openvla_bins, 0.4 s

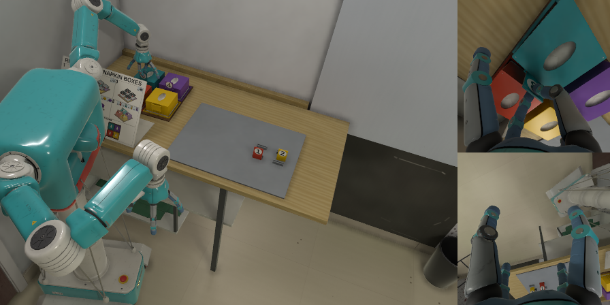R -209 162 1073, -10 71 70, -7 -71 70, 126, tips 0 -73 124, 73 0 123, 0 73 123, -72 0 123. L -429 -399 1896, -11 73 68, 34 -61 71, 0, tips 0 8 123, 84 0 118, 0 -6 124, -83 0 118. Base. Camera 2023, 9 -71 -70

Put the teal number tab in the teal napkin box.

128 128 128 128 128 128 254 128 128 128 128 128 128 128 128 128 128 128 128 126 136 135 128 128 128 0 128 128 128 128 128 128 128 128 128 128 128 128 128 128 128
